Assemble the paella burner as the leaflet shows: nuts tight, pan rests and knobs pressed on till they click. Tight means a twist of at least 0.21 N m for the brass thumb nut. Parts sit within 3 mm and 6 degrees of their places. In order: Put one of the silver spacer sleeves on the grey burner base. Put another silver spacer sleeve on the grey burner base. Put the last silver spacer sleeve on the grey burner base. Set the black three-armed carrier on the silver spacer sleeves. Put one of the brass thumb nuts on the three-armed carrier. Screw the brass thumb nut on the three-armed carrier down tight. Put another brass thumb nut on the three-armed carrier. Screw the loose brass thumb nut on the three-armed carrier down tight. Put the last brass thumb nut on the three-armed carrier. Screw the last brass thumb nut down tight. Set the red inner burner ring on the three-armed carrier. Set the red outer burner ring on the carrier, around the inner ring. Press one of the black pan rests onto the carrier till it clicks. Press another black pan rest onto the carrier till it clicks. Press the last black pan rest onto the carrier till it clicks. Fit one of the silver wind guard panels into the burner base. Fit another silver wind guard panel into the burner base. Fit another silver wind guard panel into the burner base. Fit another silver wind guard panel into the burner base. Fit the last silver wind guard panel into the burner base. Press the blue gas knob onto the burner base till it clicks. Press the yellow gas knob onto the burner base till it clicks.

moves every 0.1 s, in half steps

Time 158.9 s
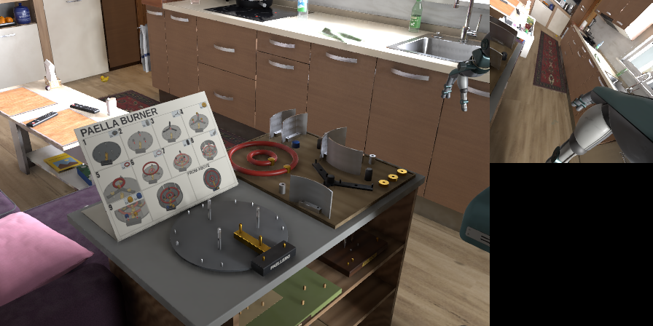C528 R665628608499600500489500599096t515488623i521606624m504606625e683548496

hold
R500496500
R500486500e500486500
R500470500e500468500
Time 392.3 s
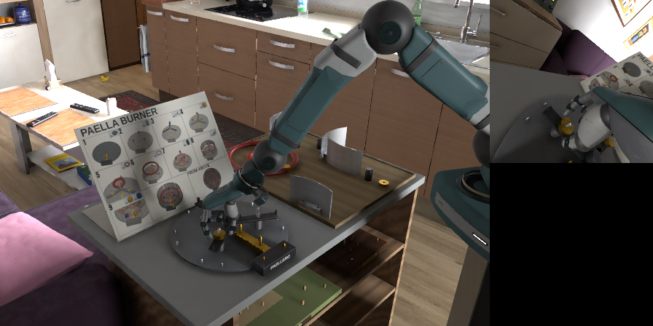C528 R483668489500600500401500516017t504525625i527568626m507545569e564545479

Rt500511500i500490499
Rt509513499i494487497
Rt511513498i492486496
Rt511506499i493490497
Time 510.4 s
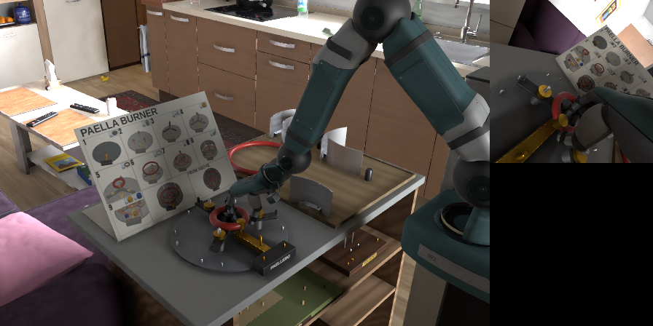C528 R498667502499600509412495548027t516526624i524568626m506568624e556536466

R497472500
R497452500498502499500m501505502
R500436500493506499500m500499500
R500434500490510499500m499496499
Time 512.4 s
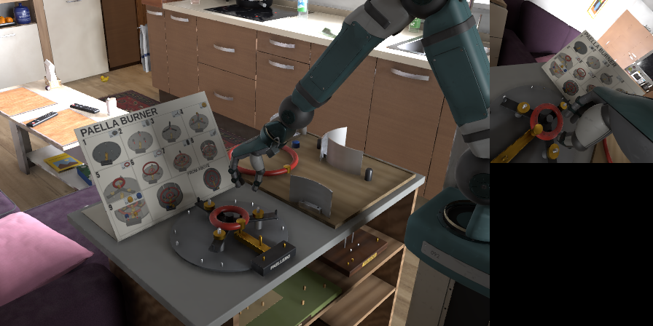C528 R500644505500600500417500556027t516526624i524568626m506568626e574524460

B461500503
B469500503
B484500502
hold
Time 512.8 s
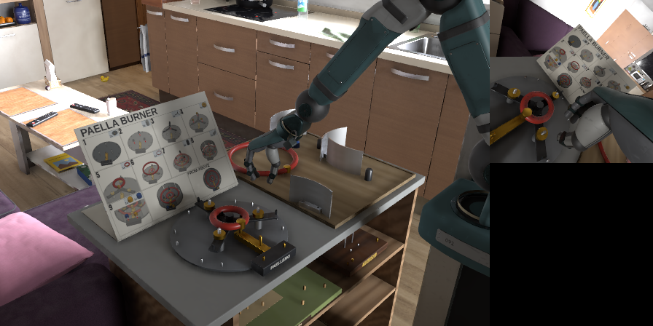C528 R509643513500600500417500555027t516526624i524568626m506568626e583524468

hold
hold
hold
hold
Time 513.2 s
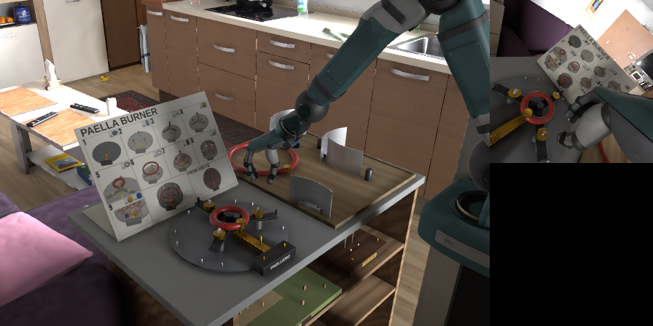C528 R509644513500600500417500555027t516526624i524568626m506568626e583524468

hold
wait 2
Rt500499500i500502500m500499499
Rt499491502i498511502m499491494
Rt499478502i497524502m499481478
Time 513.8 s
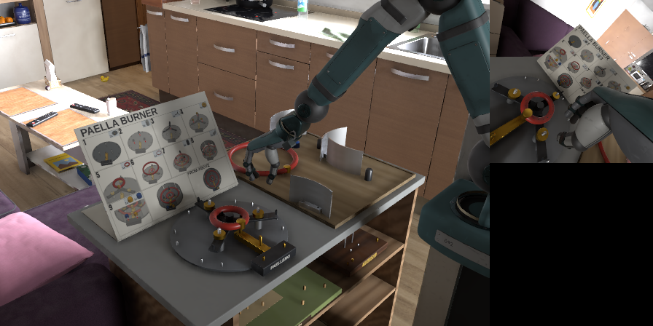C528 R509644513500600500417500555030t515524625i524572626m506565623e583524468

Rt500469500i496531499m499480463
Rt501471497i495525496m500488462
Ri497513496m501495477
Rt500492498i496505498m501497490
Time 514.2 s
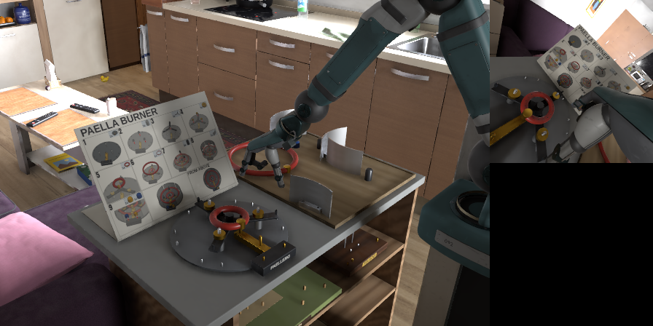C528 R509644513500600500417500555069t516490624i518604625m506545581e583524468

Ri497502499m501499494
Rm500500495
Rt500501501i499498501
R504500517500504500500t500504501i500495501
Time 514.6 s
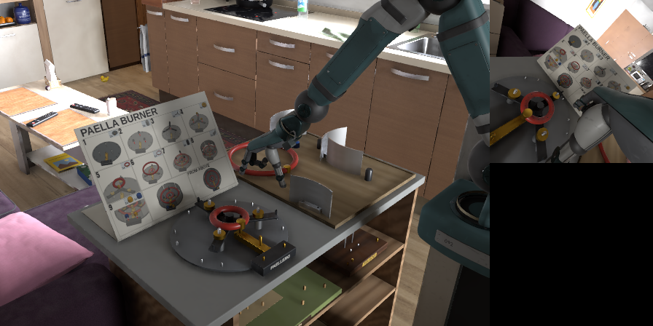C528 R509644513500600500417500555072t515488623i515605624m506544575e583524468

R512500542500510500500t500502500i500499500
R519500567500514500500t500505502i500494502
R523500583500518500500t500503501i500496501
R527500594500520500500t500505501i500492501
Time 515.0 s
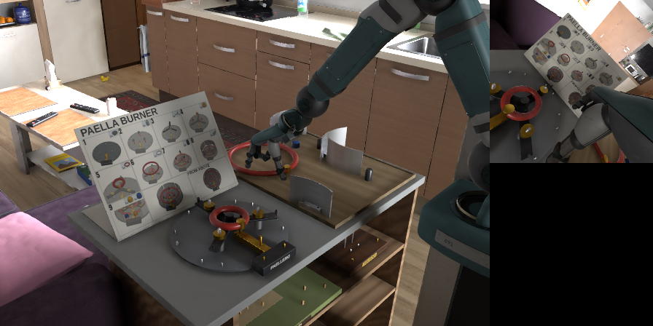C528 R512644524500600500422500563064t515493624i516600626m506544574e583526472

R532500604500520500500t500506500i500495500
R533500608501520498500t500510500i500495499
R534498611502520501500
R535500609502520501500t500505497i500499497
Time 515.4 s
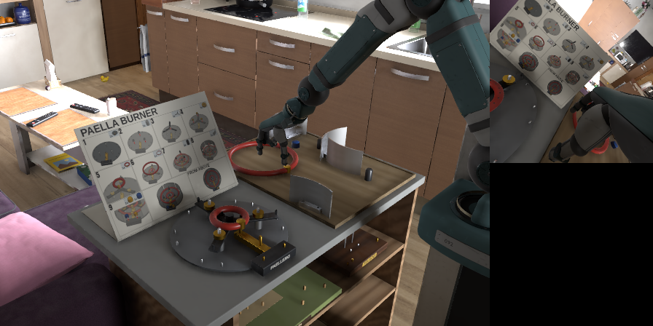C528 R518643546500600499432501573049t515503625i516589627m506544574e583529481

R535500609502518501500t500506492i500495489
R533498608501516498500t500511484i500490483
R533498608501516498500t500510484i500490484
R532502604502516501500t501510489i501490491
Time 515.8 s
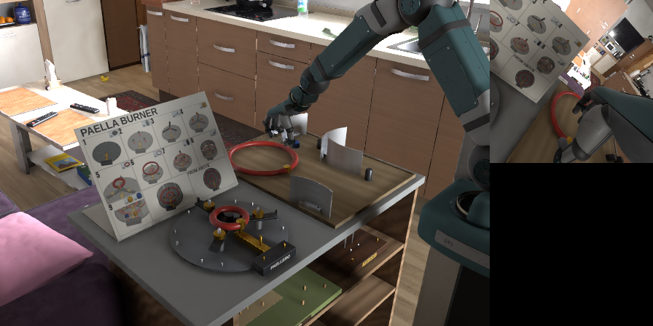C528 R523643565500600499441501581034t516513614i516580613m506544574e584535491

R530508597502514501500t501508497i500497500
R526522578502510501500t501508498i501493498m500500499
R518538555503506500500t500503499i501494499m501500500
R511546530502504501500i501494499
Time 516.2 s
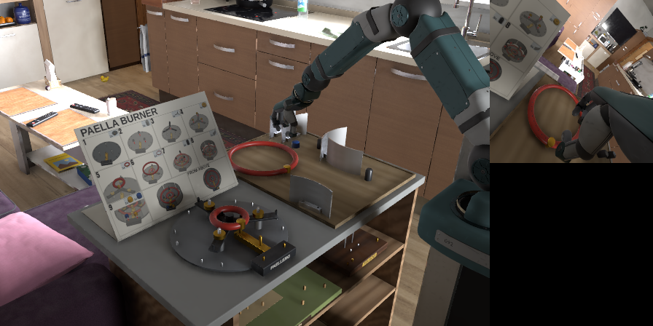C528 R529648585500600500449500586019t517523606i517570607m506544574e583543501

R505546512m500500501
R503532503t500502500
Rt501503500i500499500
R501502498t500501500i500498499
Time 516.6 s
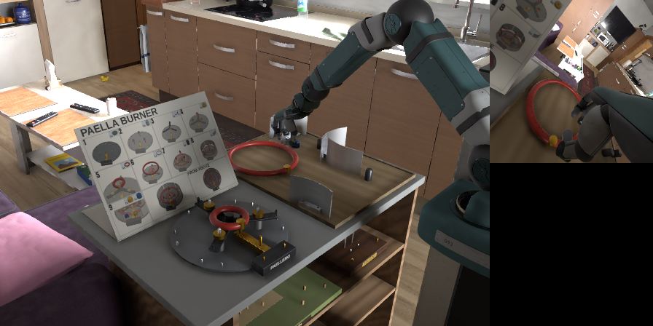C528 R529655586500600500450500586016t517525606i517568608m506544575e582547504

Rt501507498i502491497m500500497
Rt500500501i500499500m500500499
R500516500t500500501i499502501
R500538500t500499501m500500502
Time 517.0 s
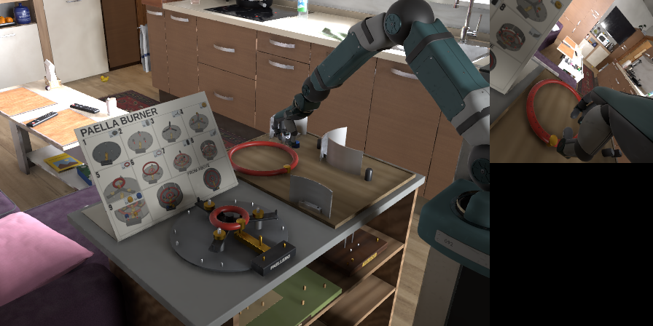C528 R530656586500600500450500586012t517527606i518565607m506544573e582547504

R500560500m500500501
R500570500
R500572500
R500568500
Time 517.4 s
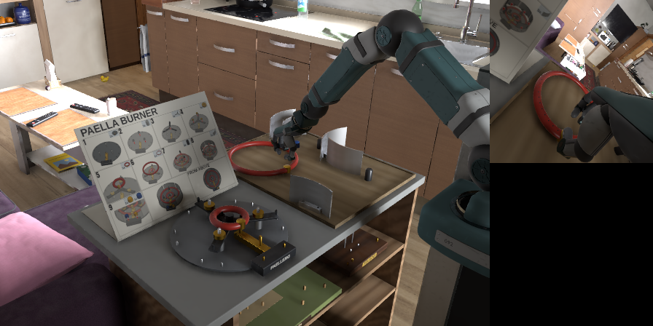C528 R529669586500600500450500586013t517527606i517567607m506544574e579555509

R501560498
R501552498
R500540500
R500530500
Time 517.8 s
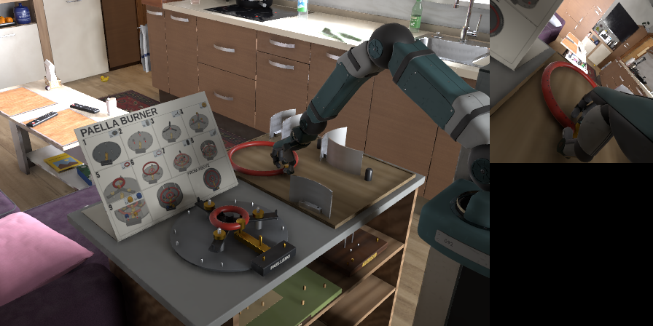C528 R530680586500600500450500586013t517527606i517567607m506544574e577562512

R500518500
hold
hold
R501504498498500499500t500502500i500498500
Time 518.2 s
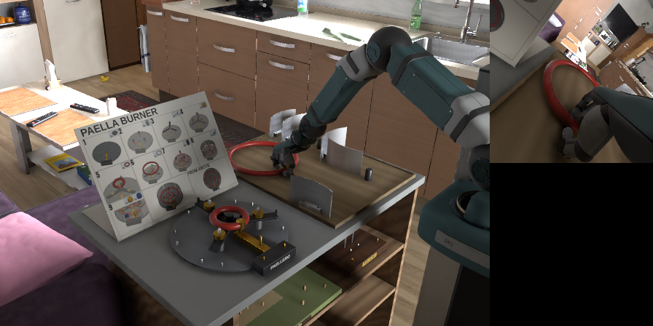C528 R529682586500600500449499586013t517527606i517567608m506543573e577564513

Rt500505500i500495500
hold
R501504498500500500500i500495500
R501502498i500495500
Ri500501500
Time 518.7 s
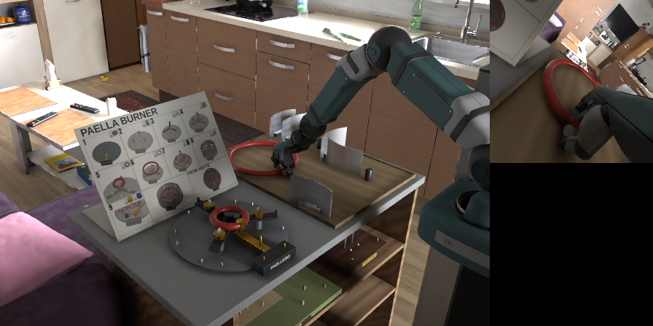C528 R530682586500600501449500586006t517532606i518562608m506543573e577563513

Rt501502498i501495497m500500501
Rt502510494i503488493m500500498
Rt502517490i504481488m500500497
Rm500500497
Rt502518491i503481489m500500497
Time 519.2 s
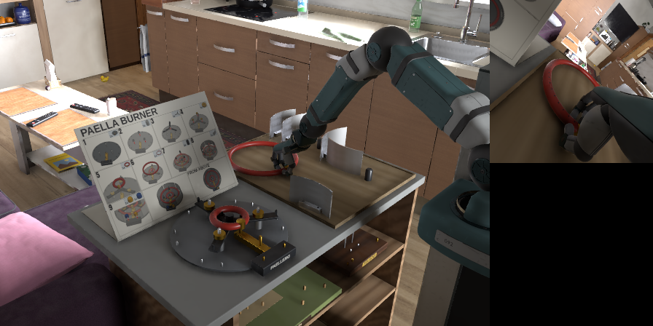C528 R530682587500600500449500586003t518534605i519560607m506543570e577563513

Rm500500497
Rt502518490m500500497
Rm500500497
hold
R500500500m500500497
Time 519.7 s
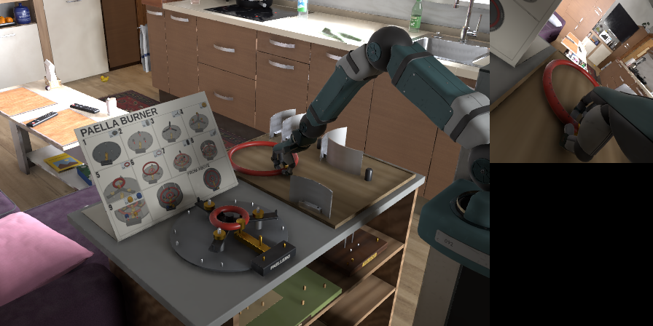C528 R530682586500600500449500586003t518534606i518560608m506544566e577563513

R500492500
R501480498
R500460500t502516490i504483489m500501498
R499444502t502513493i503485491
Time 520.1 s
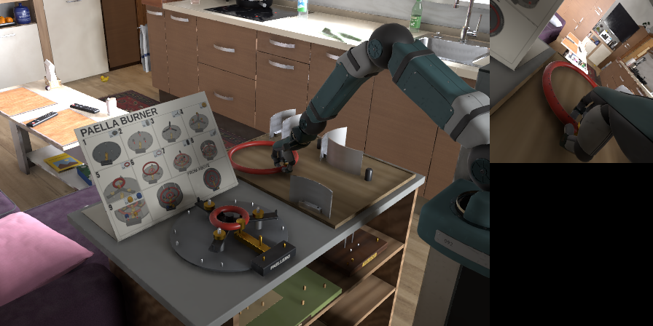C528 R529678586500600500449500586003t518534606i518560608m506544563e578561511

R499436504t502512493i503486491m500501499
R498430506t501510495i502487492
R495430509t501511494i502485490
R494430510t501513493i503483488
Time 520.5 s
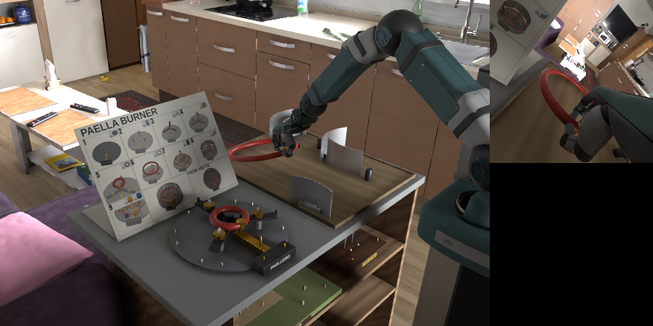C528 R529666587500600500449500586003t518534605i518560609m506545562e580553508

R492432512t502515492i504481486
R491432513t502517491i504480485
R488434516i503479484
R486434519t503516493
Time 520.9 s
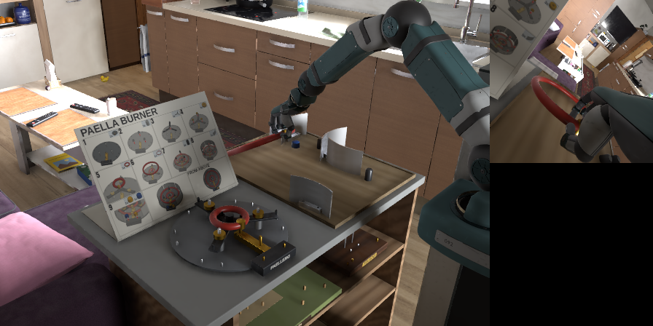C528 R527651590500600500449501586003t517535604i519561610m506545562e582548505

R483436523i504478483
R482436524
R481440528
R478442531503500503500
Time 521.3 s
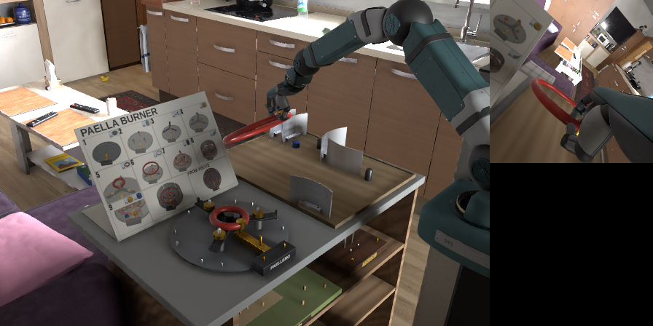C528 R524639595501600499449501586003t516535604i518561610m506545562e582547504

R477448536
R473452540
R471460546
R469466548t504515495i505478482
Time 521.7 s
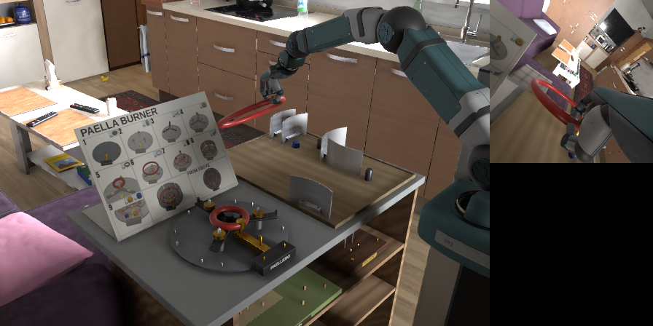C528 R518628604500600500449500586003t516535604i518561610m506545562e580553508

R474458539
R483444523
R492432509i505478481
R497428503
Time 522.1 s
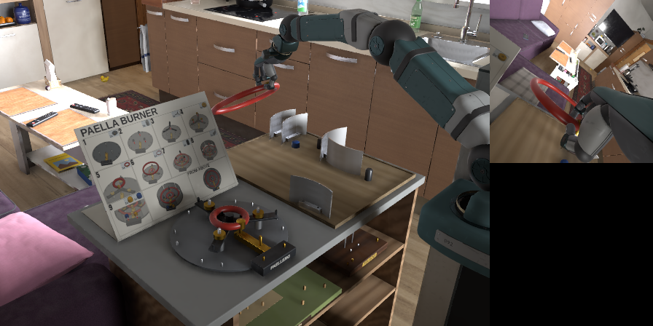C528 R515620610500600500449501586003t516535604i518561610m506545562e578560511

R499430502
R500436500
R498444499
R498452499
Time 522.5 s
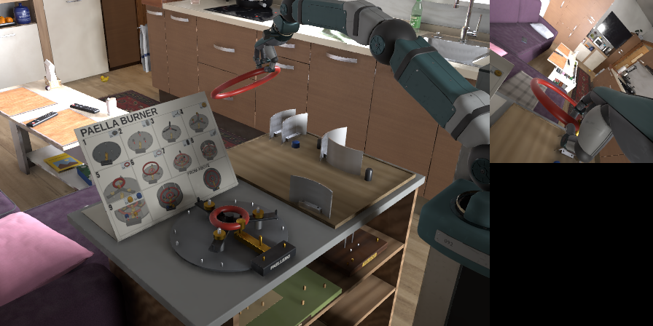C528 R515605610500600500449500586003t516535604i518561610m506545562e578559511

R499468502
hold
R500496500
Rt504515496i505478480
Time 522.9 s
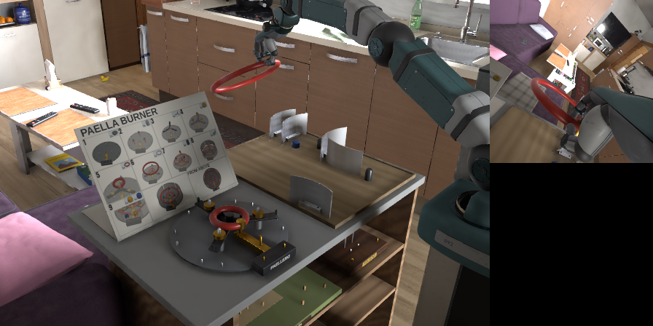C528 R515602610500600500449500586003t516535604i518561610m506545562e578560511

hold
hold
Rt504518493i505479482
R500498497
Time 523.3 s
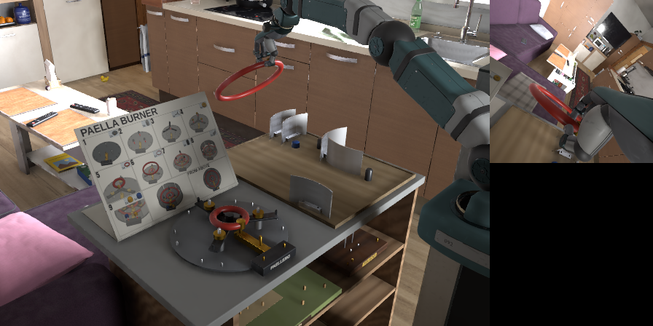C528 R515602610500600500449500586004t518533607i519559608m506545562e578560511

R506498490
R515500479
R526504464
R532506454
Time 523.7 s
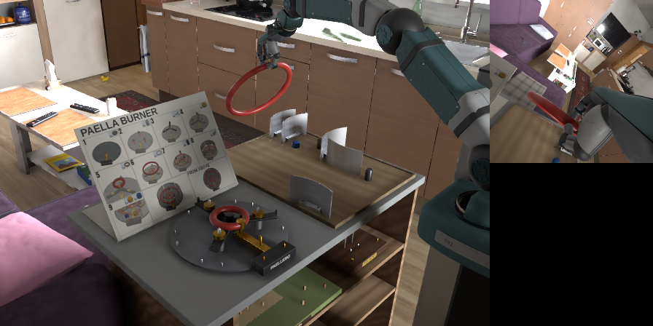C528 R517603606500600500449500586003t519534607i518559609m506545562e581551506

R537508445
R540508442
R540510442
R541510443500500500500
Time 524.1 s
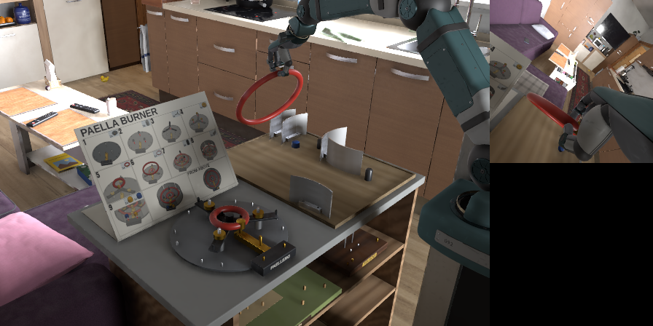C528 R525605594500600501449499586003t519534607i518559609m506545562e587537496

R541510443
R541508443
R541508443500500500500
R541510443
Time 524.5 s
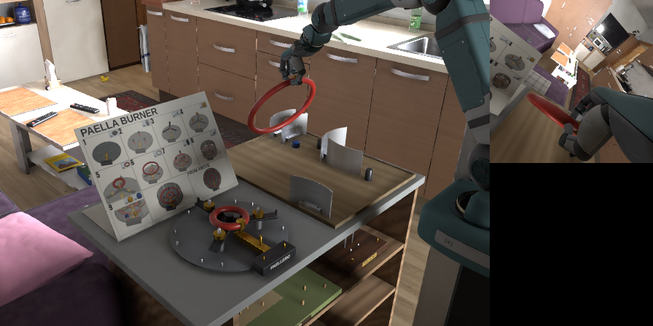C528 R532607584500600501450499586003t519534607i518559609m506545562e593528486

R541510443500502500500
R540510445
R540510445
R540510442
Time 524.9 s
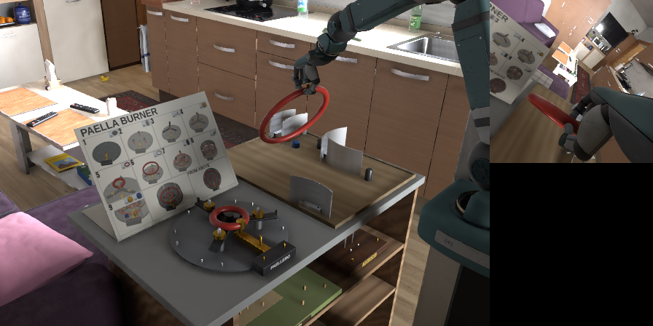C528 R541610570500600501451499587003t519534607i518559609m506545562e599522476

R540510442
R541510443500502500500
R540510445
R536510449
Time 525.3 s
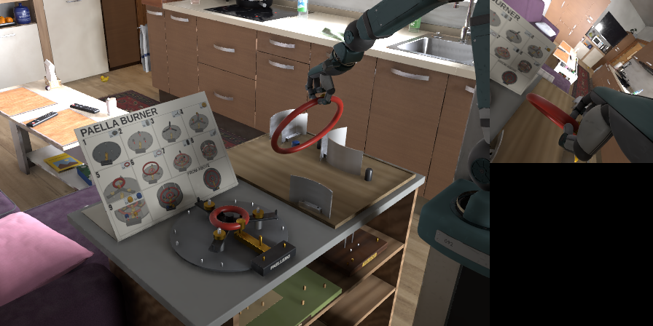C528 R549613560500600501451499587003t519534607i518559609m506545562e605518467

R532508454
R527506463
R522504471500502500500
R514502481
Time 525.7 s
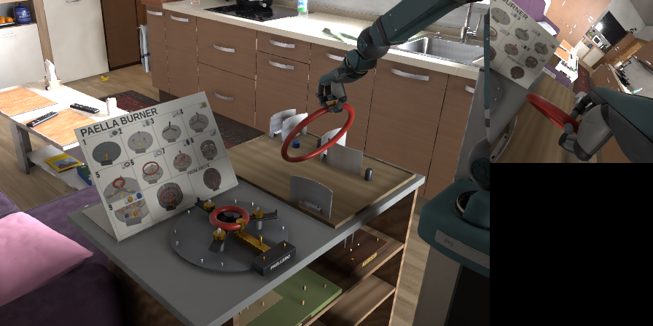C528 R555615551500600501452499588003t519534607i518559609m506545562e608516460

R506500490
R503498497
hold
hold
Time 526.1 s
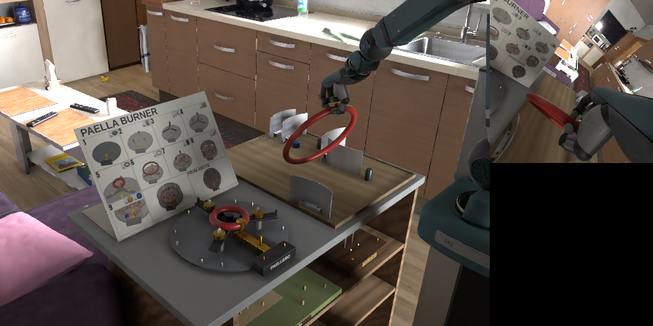C528 R556615549500600500452500588003t519534607i518559609m506545562e609516459

hold
hold
Rt501518491i506478480
R503498500
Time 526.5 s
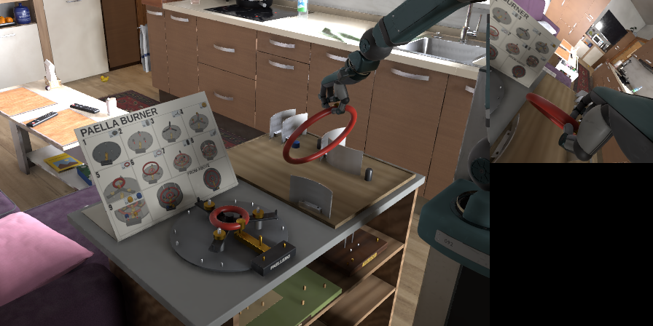C528 R556615549500600500452500588003t519534607i518559609m506545562e609516459

hold
hold
hold
B501500500
B507500500
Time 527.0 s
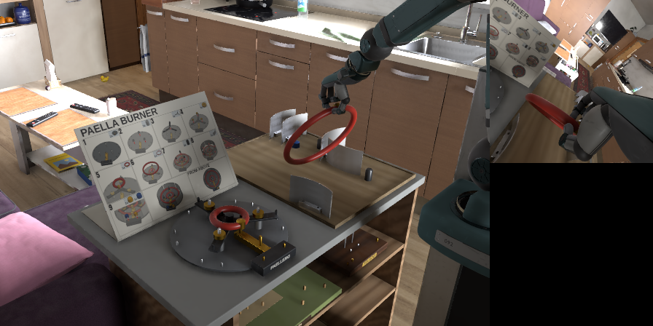C528 R556615549500600500452500588003t519534607i518559609m506545562e609516459

B518500500
B531500500
B541500499
B550500499
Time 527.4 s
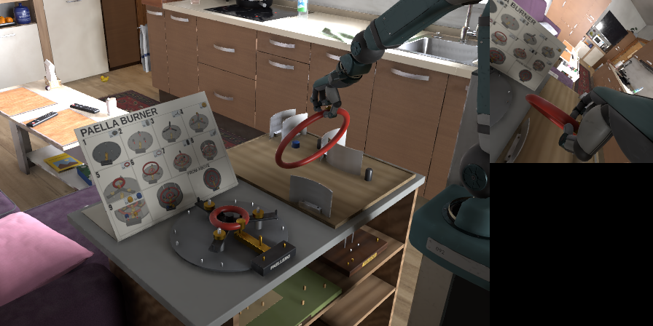C528 R548615541500600500452500588003t519534607i518559609m506545562e601516451

B558500499
B564500499
B568500499
B569500500
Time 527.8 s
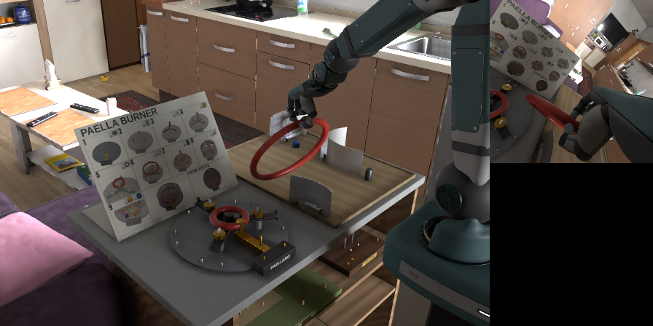C528 R530615523500600500452500588003t519534607i518559609m506545562e582516433

B568500500
B565500500
B560500500
B553500500
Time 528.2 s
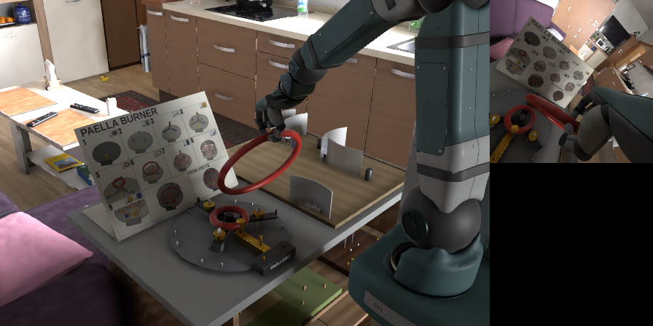C528 R510615504500600501452500588003t519534607i518559609m506545562e562516415

B544500500
B534500499
B523500500
Rt501518492 B511500500
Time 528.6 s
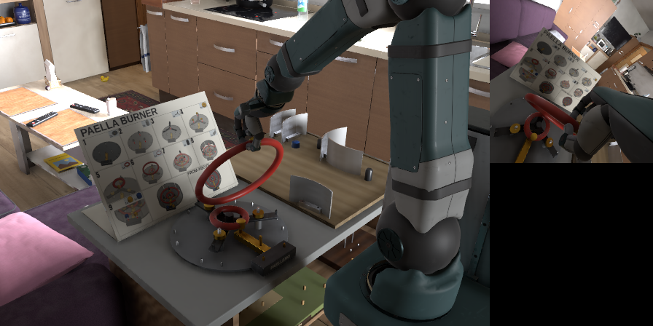C528 R499615494500600501452500588003t519534607i518559609m506545562e551516404

hold
hold
hold
hold
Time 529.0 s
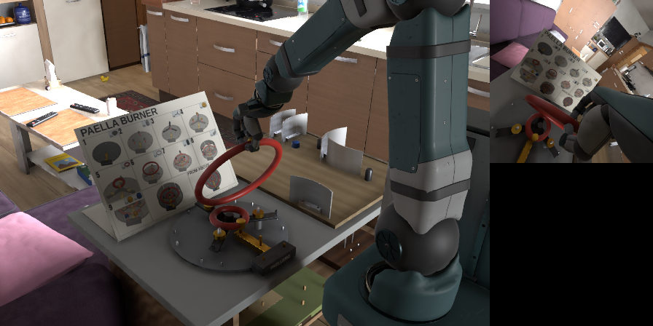C528 R499615494500600500453500588003t518534607i518559609m506545562e551516404

R497490503
R493480508
R487476512501498498500
R481476516501496498500
